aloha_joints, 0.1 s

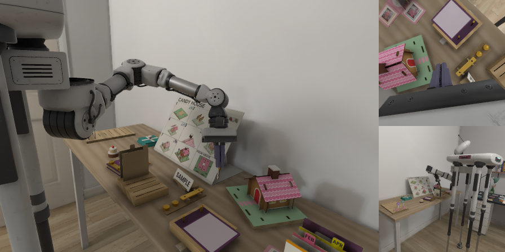R joints -49 109 97 112 53 64 -121, 659 -141 965, -17 -38 -91, -92 38 1, 2. Torso joints 649. Base. Camera 206 -673 1301, 50 82 -29, 86 -51 4
[-0.849, 1.895, 1.689, 1.956, 0.933, 1.112, -2.108, 0.02, 0.649, 0.000, 0.000, 0.000]

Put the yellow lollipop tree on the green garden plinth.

[-0.712, 1.903, 1.746, 1.902, 0.967, 1.018, -2.251, 0.00, 0.649, 0.000, 0.000, 0.000]
